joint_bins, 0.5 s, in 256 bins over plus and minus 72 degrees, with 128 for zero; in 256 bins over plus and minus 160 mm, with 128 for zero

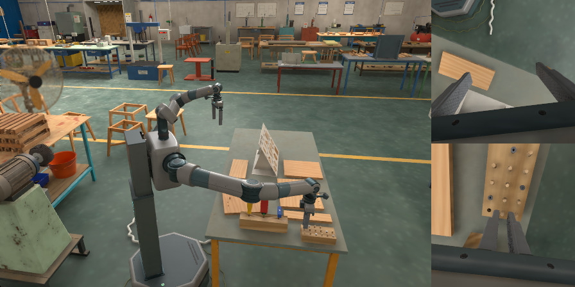R joints 93 54 -102 56 -83 82 -149, 686 -595 84, 0 0 -100, -50 -87 0, 16. L joints 120 59 -96 95 -72 108 -142, 561 416 358, 0 0 -100, 0 100 0, 128. Torso joints 624. Base. Camera -230 -1623 1220, 32 84 -44, 93 -36 -1

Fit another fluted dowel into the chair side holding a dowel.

125 128 128 129 127 125 129 32 128 128 128 128 128 128 128 255 128 128 128 128
